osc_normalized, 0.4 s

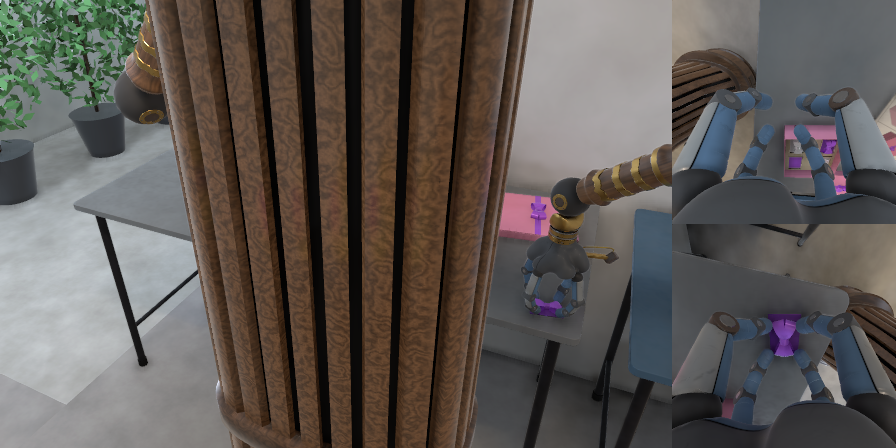R 500 -241 24, 0 0 -100, -83 56 0, 53, tips 0 -37 179, 37 0 179, 0 36 179, -37 0 179. L 502 343 189, 0 0 -100, 57 82 0, 52, tips 0 36 179, 36 0 179, 0 -36 179, -36 0 179. Base. Camera -610 -245 858, 76 39 -52, 43 -90 -3

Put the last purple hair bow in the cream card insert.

[-0.003, 0.000, -0.004, 0.000, 0.000, 0.000, 0.62, 0.000, 0.064, -0.004, -0.058, 0.000, 0.001, 0.001, -0.059, -0.001, 0.056, 0.000, 0.001, 0.000, 0.000, 0.000, 0.000, 0.000, 0.000, 0.46, 0.000, 0.000, 0.000, 0.000, 0.000, 0.000, 0.000, 0.000, 0.000, 0.000, 0.000, 0.000, 0.000, 0.000, 0.000]
